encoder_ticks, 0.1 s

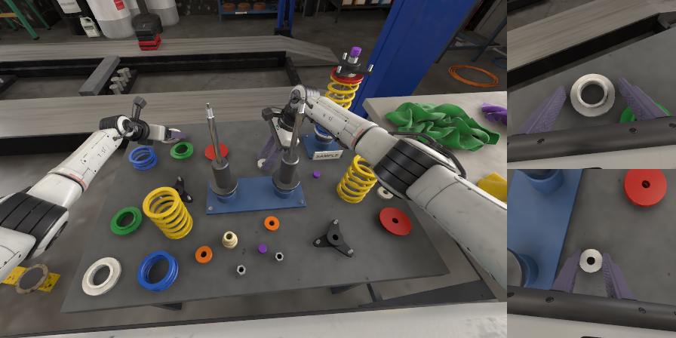R joints 64 9 -61 38 -102 78 -77, 596 -67 738, -5 39 -92, 99 13 0, 40. L joints 52 22 -39 39 -125 38 -17, 763 286 739, 69 -18 -71, -26 -97 0, 100. Torso joints 320. Base. Head -3 52. Camera 145 -5 1282, 61 -4 -79, -6 -100 0
2779,2152,1354,2482,889,2936,1176,40,2644,2295,1605,2493,622,2478,1859,100,320,0,0,2048,2008,2641

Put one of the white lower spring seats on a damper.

2789,2173,1355,2529,893,2958,1209,30,2643,2295,1605,2494,621,2478,1860,100,320,0,0,2048,2008,2640
